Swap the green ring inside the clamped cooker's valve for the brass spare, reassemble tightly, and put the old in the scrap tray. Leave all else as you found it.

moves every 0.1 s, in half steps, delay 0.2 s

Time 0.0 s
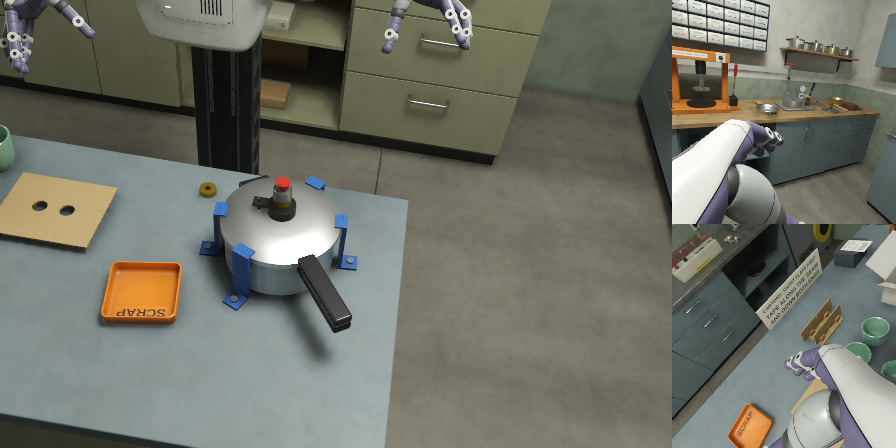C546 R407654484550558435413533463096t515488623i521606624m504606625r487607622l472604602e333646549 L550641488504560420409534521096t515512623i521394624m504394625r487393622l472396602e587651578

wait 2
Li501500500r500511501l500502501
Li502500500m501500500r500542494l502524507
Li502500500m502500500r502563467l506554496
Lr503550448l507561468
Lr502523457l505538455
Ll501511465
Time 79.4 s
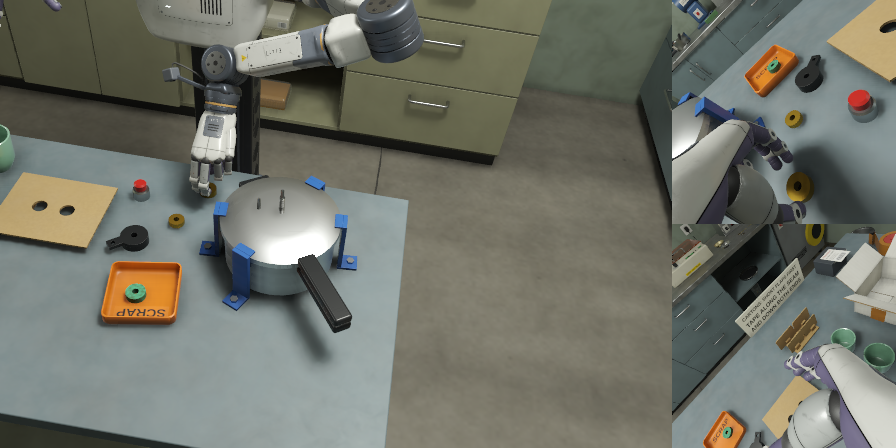C546 R390654502550558435413533463096t515488623i521606624m504606625r487607622l472604602e318651569 L461735500500600500514500599042t515482625i524425625m506424625r490460566l478461560e540651513

L500518500e495504496
hold
L500500500
Lt500493500i500505500m500505500
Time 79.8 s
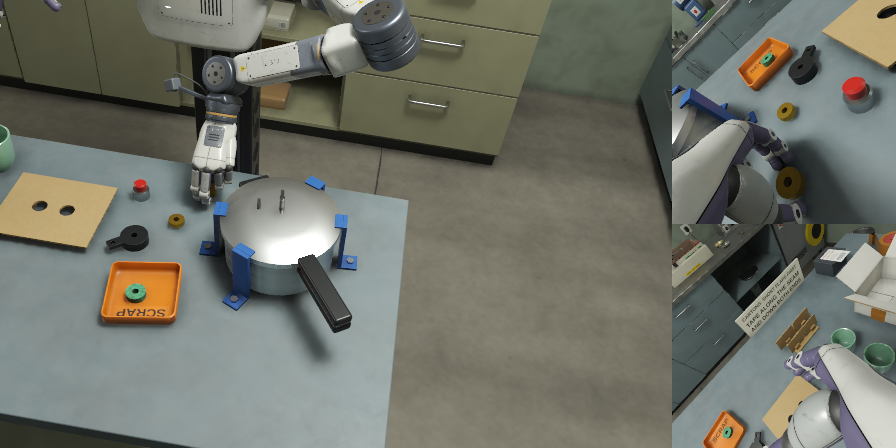C546 R390654502550558435413533463096t515488623i521606624m504606625r487607622l472604602e318651569 L461739500499600500514500599043t515482625i524425625m506424625r490460566l478461560e539653512

hold
Lt500494500i500505500m500505500
Lt500494500i500505500m500505500
Lt500494499i500505500m500505500
Lt500499499i500505500m500505500
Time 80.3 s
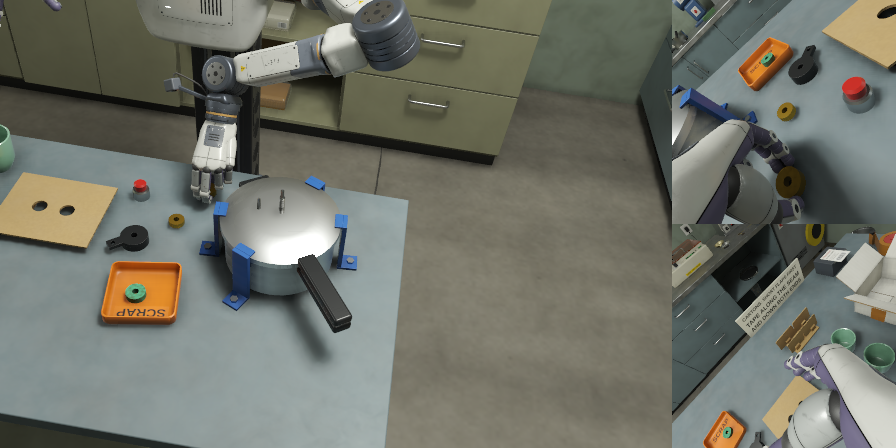C546 R390654502550558435413533463096t515488623i521606624m504606625r487607622l472604602e318651569 L461739500500600500514500599031t515476625i524430625m506430625r490460566l478461560e539653512

Lt501495498i499502499m500502499
Lt501487497i499504499m500504498r500500498l501500498
Lt502480495i499506498m500505497r500500497
Lt502481495i499507498m500507497r500500497l501500497
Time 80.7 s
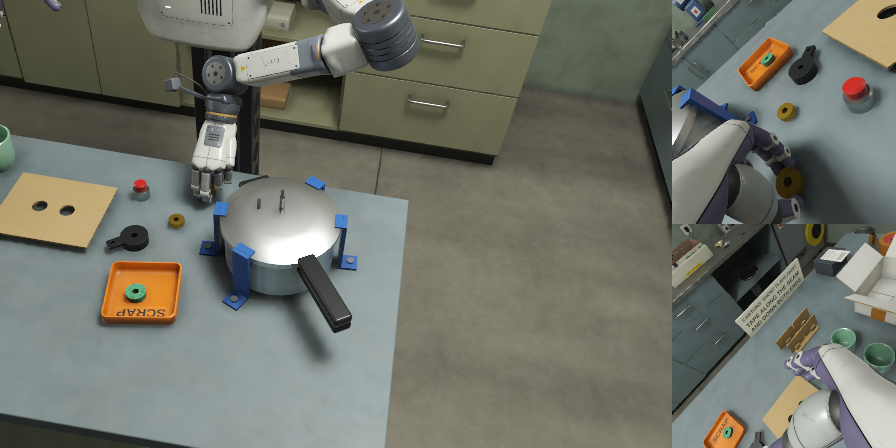C546 R390654502550558435413533463096t515488623i521606624m504606625r487607622l472604602e318651569 L461739500500600500514500599028t515475624i524433625m506432625r490460566l478461560e539653512

Li499508498m500508497r500500497
Lt501486496i499507498m500507497r500500497l501500498
Lt501489497i499506498m500506498r500500497l500500498
Lr500500497l500500498
Li499505499r500500497l500500498
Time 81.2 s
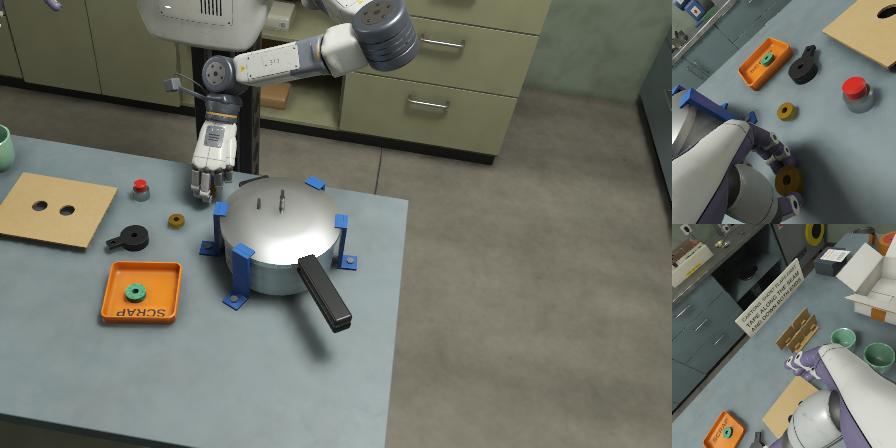C546 R390654502550558435413533463096t515488623i521606624m504606625r487607622l472604602e318651569 L461739500500600500514500599026t515473624i524432625m506432625r490460562l479461556e539653512

Lr500499497l500499498
L500486500
L500464500
L502442499i499506499r499499499l500499498
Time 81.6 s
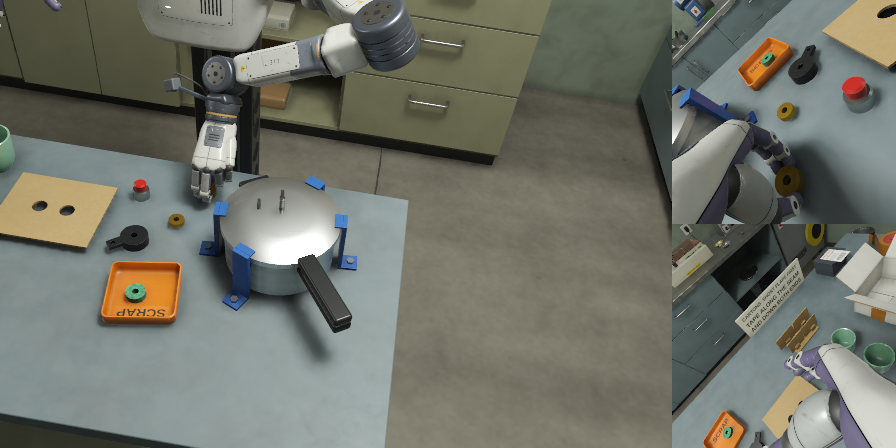C546 R390654502550558435413533463096t515488623i521606624m504606625r487607622l472604602e318651569 L461739500500600500514500599026t515473624i524432625m506432625r491460558l479460553e539653512

L502428499e515450521
L511418491t501486497i499507498m500507498r500499499
L522412475t501485496r500499499l500499499
L539412460t501483496i499508498m499508498
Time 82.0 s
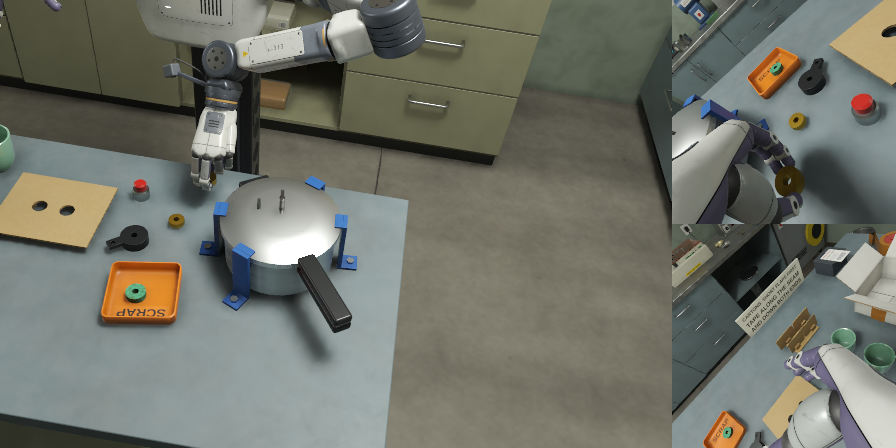C546 R390654502550558435413533463096t515488623i521606624m504606625r487607622l472604602e318651569 L462727500499600500514500599026t515473624i524432625m506432625r490459557l478459551e543644516

L551416449m499508497r500498499
L557424443e559478556
L560430436
L563436434
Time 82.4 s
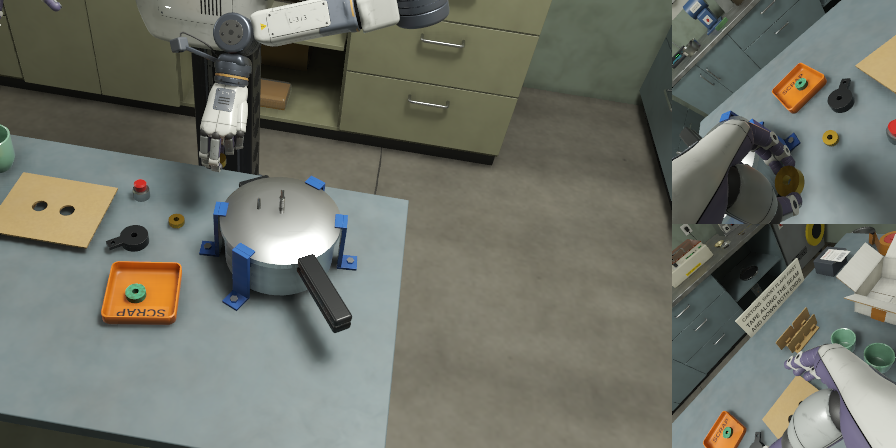C546 R390654502550558435413533463096t515488623i521606624m504606625r487607622l472604602e318651569 L470709491499600500514500599025t514472624i524432625m506432625r490457556l478458551e556638527

L567442432
L570446430
L571454427
L567468432e517506517
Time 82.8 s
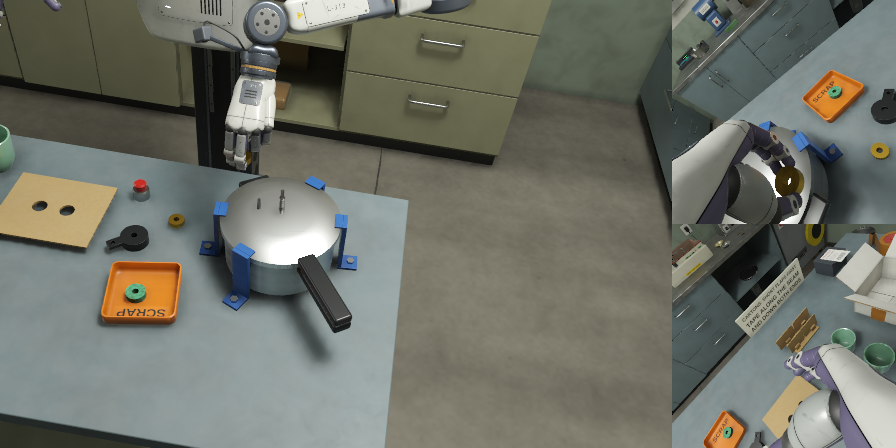C546 R390654502550558435413533463096t515488623i521606624m504606625r487607622l472604602e318651569 L483696478499600500514500599025t514472624i524433625m506432625r490457556l478458550e565639536

L559486439499500498500e511506510
L545506454e508510505
L526526473
L510530489
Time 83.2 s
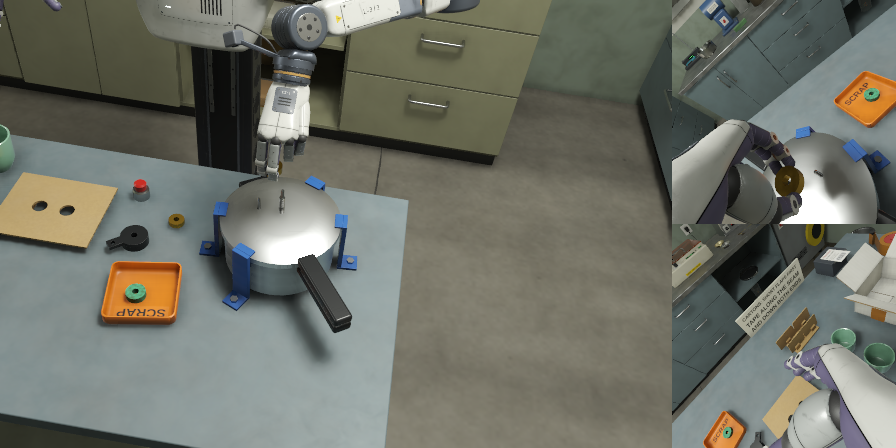C546 R390654502550558435413533463096t515488623i521606624m504606625r487607622l472604602e318651569 L497691464500600500514500599025t514472624i524433625m506432625r490457556l478458550e568641538

hold
hold
hold
L500500500
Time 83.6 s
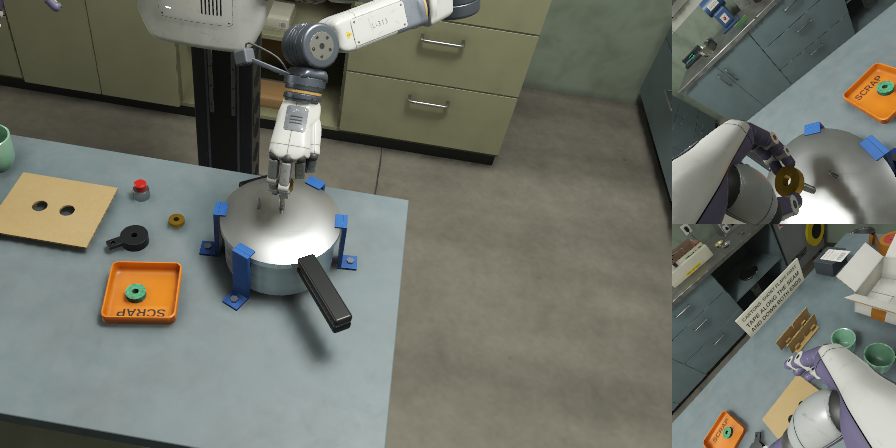C546 R390654501550558435413533463096t515488623i521606624m504606625r487607622l472604602e318651569 L499695462500600500514500599025t514472624i524433625m506432625r490457556l478458550e568642538

L502502499
L500512500
L500522500
L500526500
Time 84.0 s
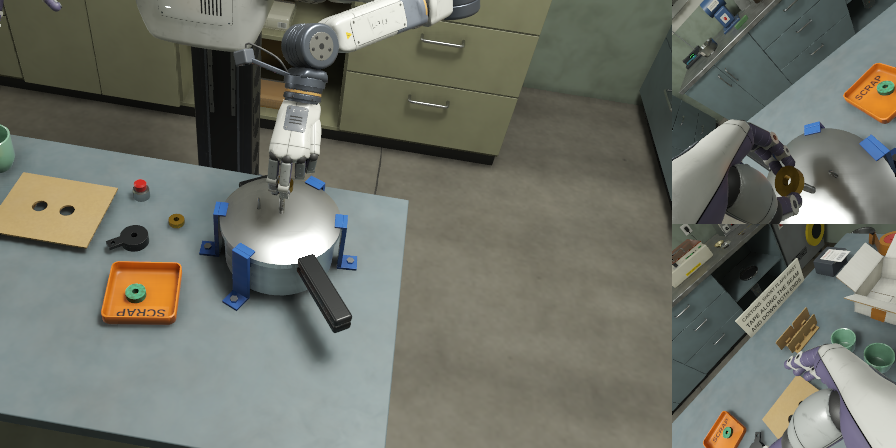C546 R390654502550558435413533463096t515488623i521606624m504606625r487607622l472604602e318651569 L499696462500600500514500599025t514472624i524433625m506432625r490457556l478458550e568643538

L500524500
L500526500
L500530500
L500534500
